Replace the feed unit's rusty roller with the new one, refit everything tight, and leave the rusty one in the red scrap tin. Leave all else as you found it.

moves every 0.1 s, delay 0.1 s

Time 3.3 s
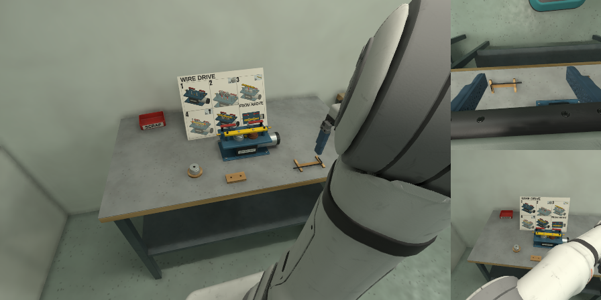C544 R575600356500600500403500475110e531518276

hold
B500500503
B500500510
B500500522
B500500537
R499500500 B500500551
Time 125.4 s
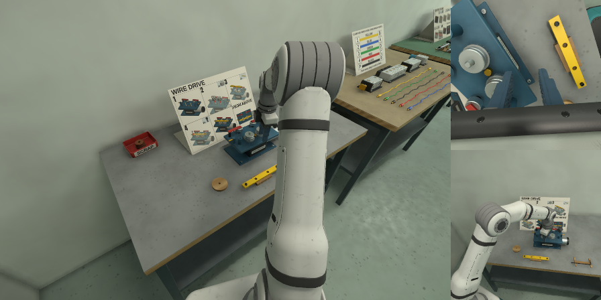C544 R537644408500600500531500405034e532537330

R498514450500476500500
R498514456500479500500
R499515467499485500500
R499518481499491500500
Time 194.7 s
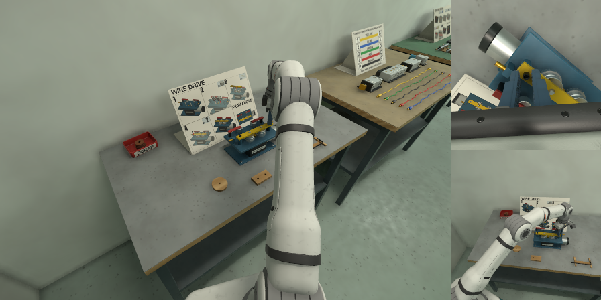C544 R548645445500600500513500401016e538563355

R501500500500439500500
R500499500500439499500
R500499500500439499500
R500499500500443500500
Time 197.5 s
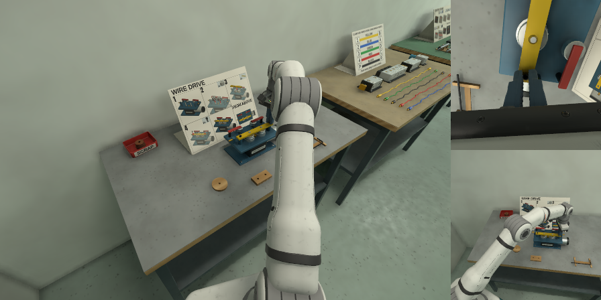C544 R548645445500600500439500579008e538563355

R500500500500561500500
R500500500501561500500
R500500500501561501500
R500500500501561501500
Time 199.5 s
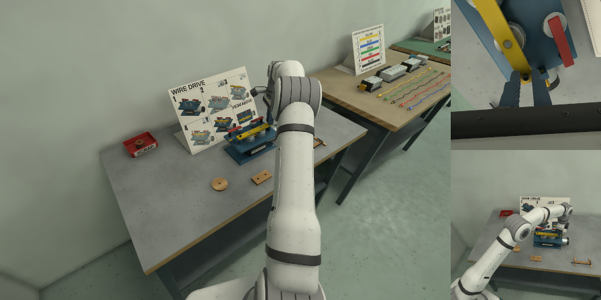C544 R548645445500600501456499590016e538563354

R500499500500439499500
R500500500500439499500
R500500500499439499500
R500500500499439500500
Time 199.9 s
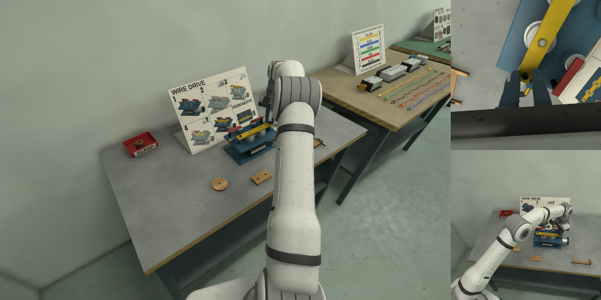C544 R548645445500600500402500521016e538563355

R500500500500439500500
R500500499500439500500
R500499499500439499500
R500500500500439499500
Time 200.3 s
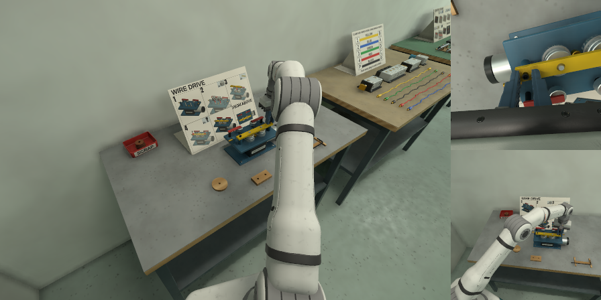C544 R548645445500600500423500436016e538563355

R500500500500439500500
R500500500500439500500
R500499500500439500500
R500499500500439499500
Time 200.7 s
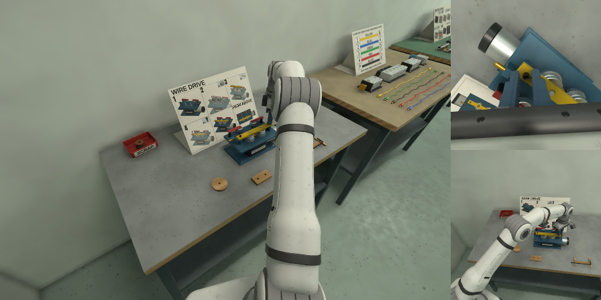C544 R548645445500600500513500401016e538563355

R500500500500439499500
R500500500500439500500
R500500499500439500500
R501500499500443500500
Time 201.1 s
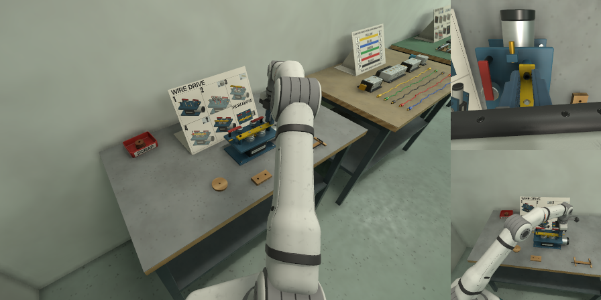C544 R548645445500600500585500448016e538563355

R500499500500464500500
R500499500500487500500
R500500500500498500500
hold
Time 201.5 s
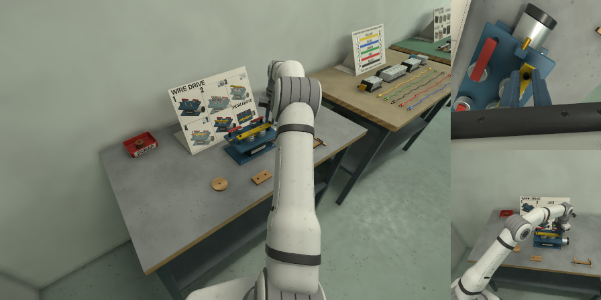C544 R548645445500600500595500468016e538563355

R500500500500500500484
R500500500500501500500
R500500500500506500500
R500500500500526500500
R499500500500546500500
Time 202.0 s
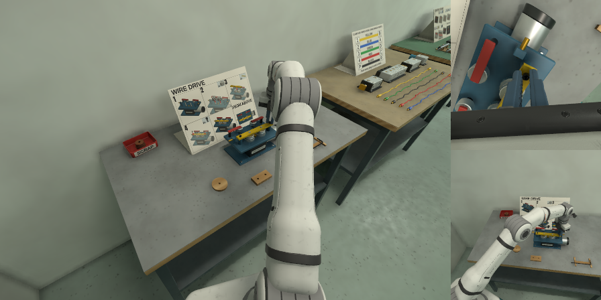C544 R548645445500600500583500445009e538563355

R499500500500557500500
R499500500501561500500
R499500500501561500500
R499500500500561501500
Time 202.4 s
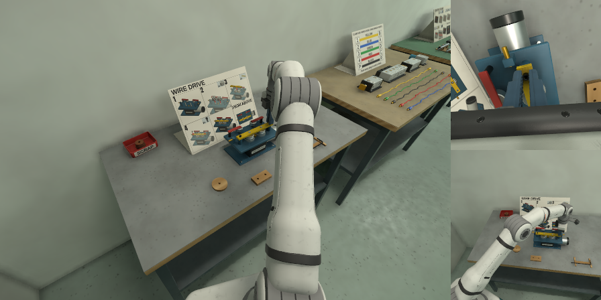C544 R548645445501600500510500401009e538563355

R499500500500561501500
R499500500500561501500
R499500500500561501500
R499500500500561500500
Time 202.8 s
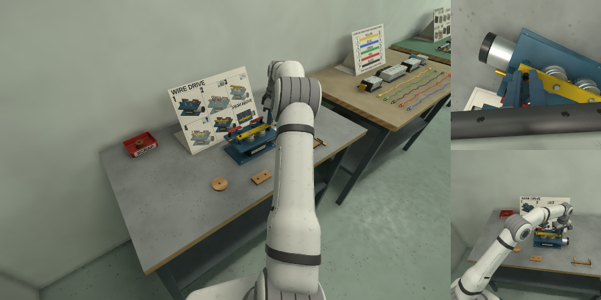C544 R548645445500600500437500423009e538563355

R499500500500561500500
R499500501501561501500
R499500501501561501500
R499500501501561501500
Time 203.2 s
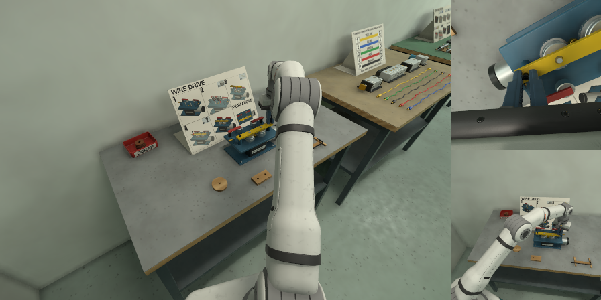C544 R548645445500600500401500513009e538563355

R500500501500561500500
R500500501500561501500
R500500501501561501500
R500500501501561500500
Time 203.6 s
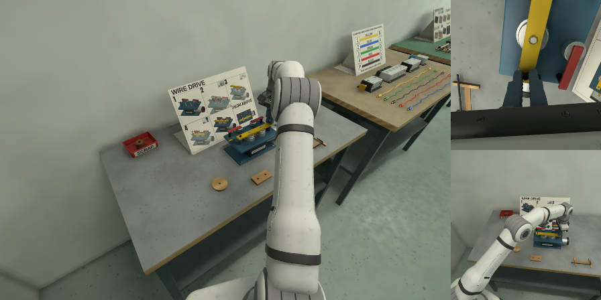C544 R548645445500600500439500579009e538563355

R500500500500561500500
R500500500500561500500
R500500500501561500500
R500500500501561500500
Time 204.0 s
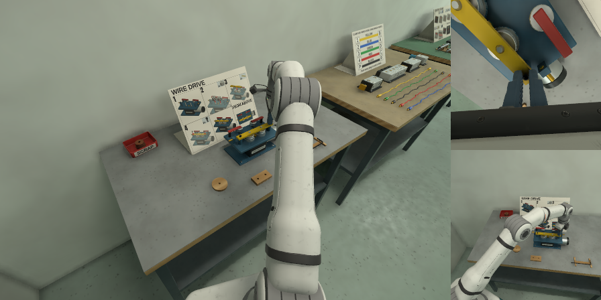C544 R548645445500600500524500597009e538563355

R500500500500561501500
R500500500500561501500
R500500500500561500500
R500500500500557500500
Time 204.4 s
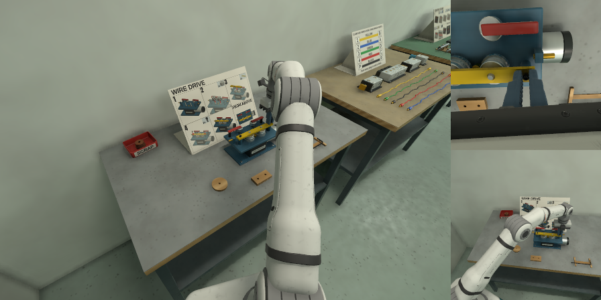C544 R548645445500600500591500542009e538563355

R500500500500536500500
R500500500501509500514
R500500500501477500507
R500500500500453500500
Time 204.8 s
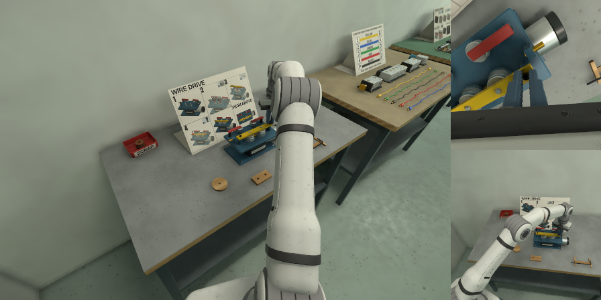C544 R548645445500600500597500525009e538563355

R500500500500442500500
R500500500500439499500
R500499499500439499500
R499499500500439500500
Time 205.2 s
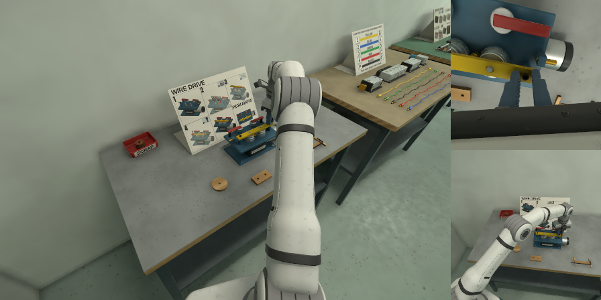C544 R548645445500600500543499590016e538563354

R500500500499439500500
R501500500500439499500
R500500500500439500500
R500499499500440500500
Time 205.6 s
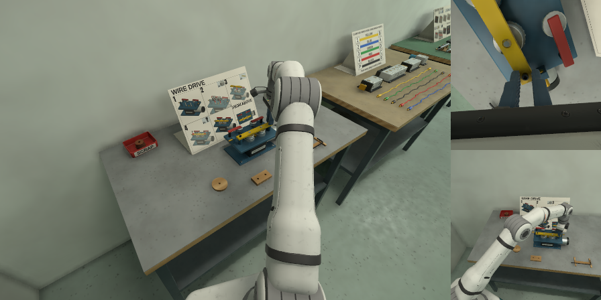C544 R548645445500600500456500590016e538563355

R500500500500440500500
R500499500500439499500
R500499500500439499500
R500500499500439499500
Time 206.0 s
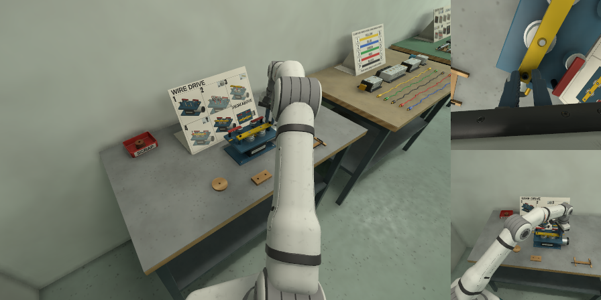C544 R548645445500600500402500522016e538563354

R500500499499439500500
R500500500499439500500
R500500500500439500500
R500500500500440500500
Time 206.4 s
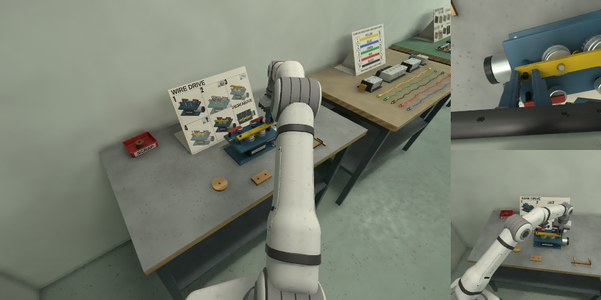C544 R548646445500600500422500437016e538563355

R500499500500440499500
R500500500500439499500
R500500500500439500500
R500499499500439500500
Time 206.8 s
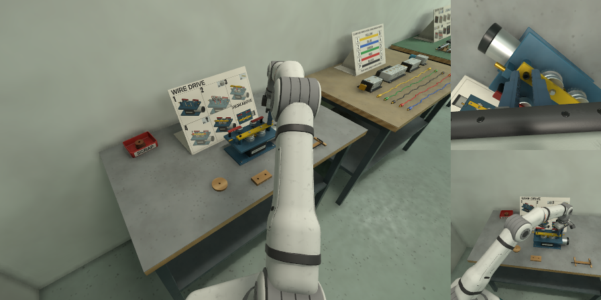C544 R548645445500600500500500400016e538564355

R500500500500439500500
R500499500500443500500
R500500500500464500500
hold
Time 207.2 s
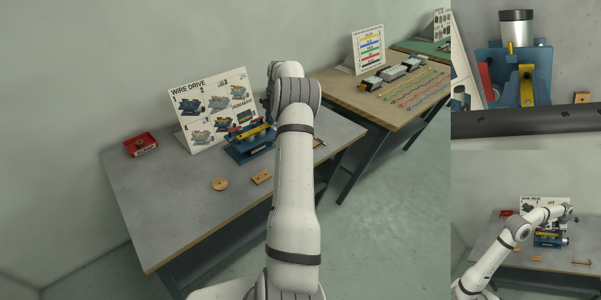C544 R548645445500600500569500427016e538563355

hold
R500500500500500500500
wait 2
R500499499500501500484
R500499499500506500500
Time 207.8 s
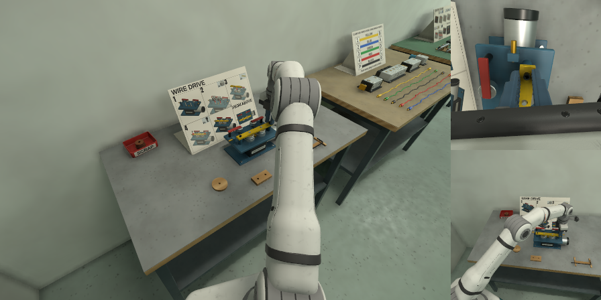C544 R548645445500600500570500428016e538563355

R500499500501524500500
R500500500501542500500
R500500501500552500500
R500500500500555501500
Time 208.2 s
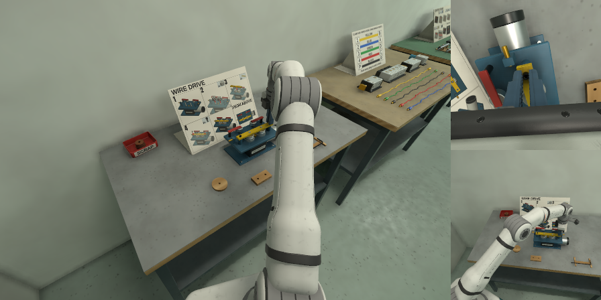C544 R548645445500600500524500403008e538563355

R500500500500556501500
R500500500500557500500
R500500500500556500500
R500500500500556500500
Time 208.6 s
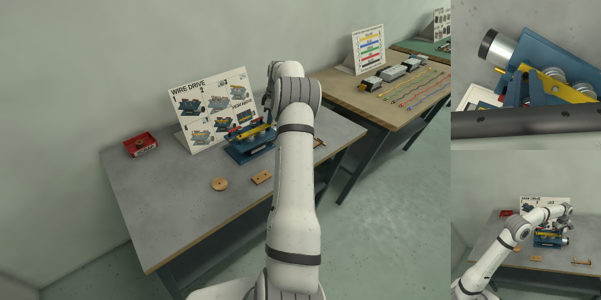C544 R548645445500600500445500417008e538563355

R500500500501556500500
R500500500501556500500
R500500500500556501500
R500500500500556501500
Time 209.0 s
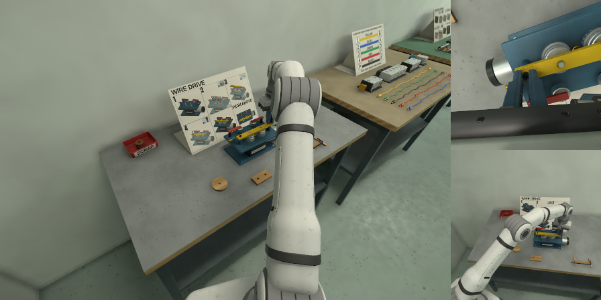C544 R548645445500600500401500484008e538563355

R500500500500556500500
R499500500500556500500
R499499500500556500500
R499499500501556500500
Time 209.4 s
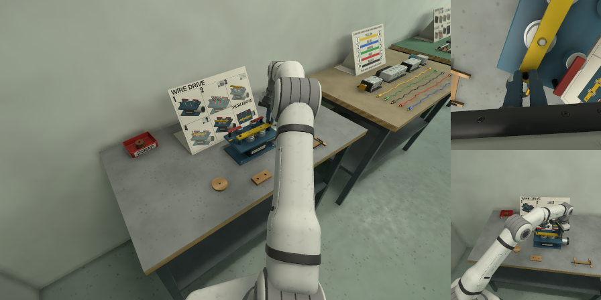C544 R548645445500600500428500570008e538563355

R499499500501556500500
R499499500500556501500
R499499500500556501500
R500499500501554501500
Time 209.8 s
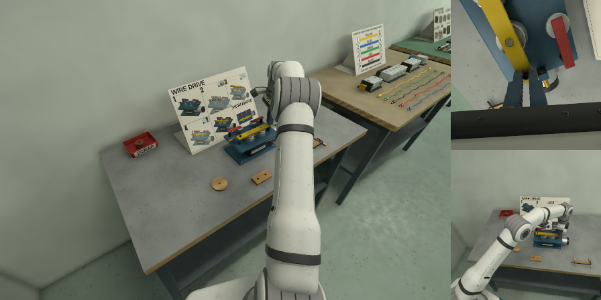C544 R548645445500600500493500600008e538563355

R500499500501541500500
R500499500500527500500
R500499500500520500500
R500500500500492500500
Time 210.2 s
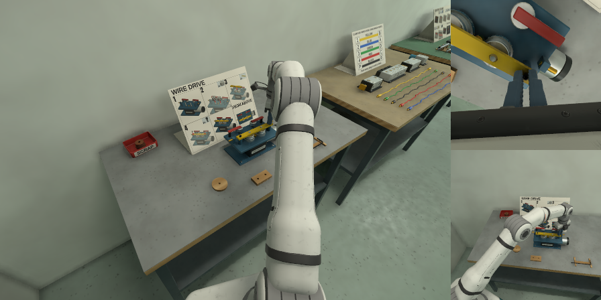C544 R548645445500600500538500592008e538563355

hold
hold
hold
hold
R500500500501500500515
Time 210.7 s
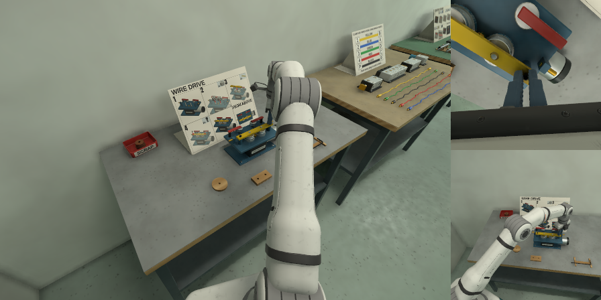C544 R548645445500600500526500597008e538563355

R500500500500500500511
R500500500500500500500
hold
R500495499
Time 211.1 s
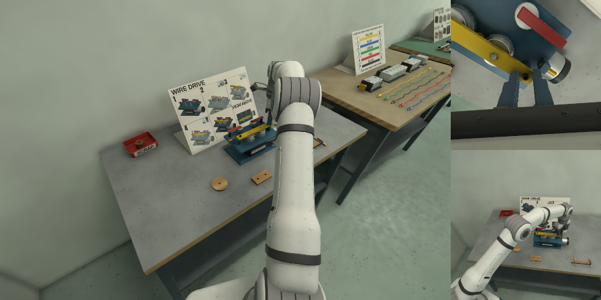C544 R548645445500600500526500597019e538563355

R500488499
R500486500501499500500
R501491500502498500500
R501496500503495500500
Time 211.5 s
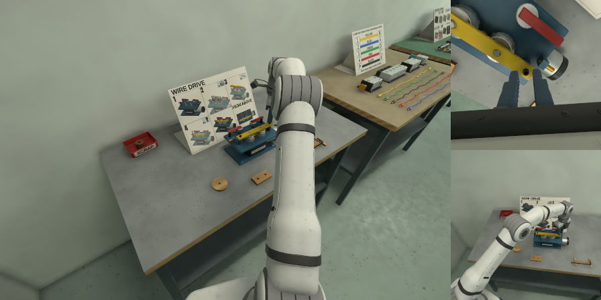C544 R548641445500600502524498597019e538561353

R501497501504490500500
R502497500505486499500
R503498499505482499500
R505498499506479499500
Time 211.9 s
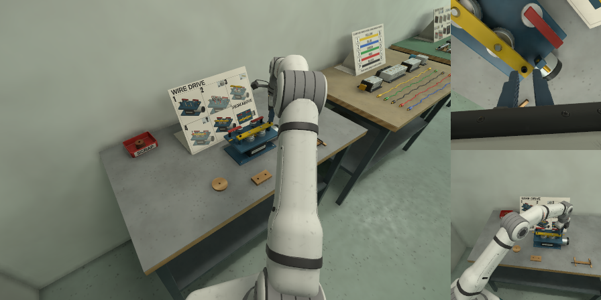C544 R549640445500600508505492600019e538557350

R506499499506477498500
R508499499507475497500
R509500498507473496500
R512501497508471494500
